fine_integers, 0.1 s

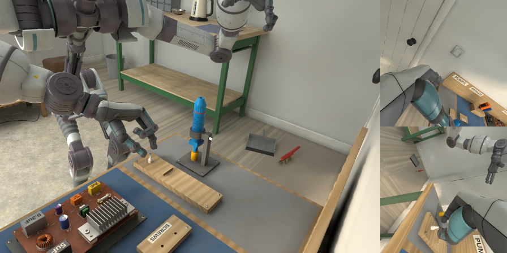R 697 -76 62, 68 23 -70, -15 97 17, 7, tips 21 39 153, 24 77 155, 9 55 93. L 667 300 401, 36 -84 -40, -83 -48 27, 119, tips 21 14 152, 30 -130 154, 6 -130 154. Camera 1217 -395 488, -64 58 -50, 64 77 8
69714,-7559,6248,-959,23566,2765,685,2132,3867,15328,2352,7719,15487,861,5463,9319,66684,30050,40116,19517,-9080,10409,11900,2137,1351,15194,2993,-12956,15361,577,-13007,15449

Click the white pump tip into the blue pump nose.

69849,-7500,5938,-961,23566,2768,710,2140,3819,15346,2405,7719,15508,861,5411,9310,66684,30048,40115,19518,-9082,10410,11900,2135,1351,15194,2993,-12956,15361,577,-13007,15449
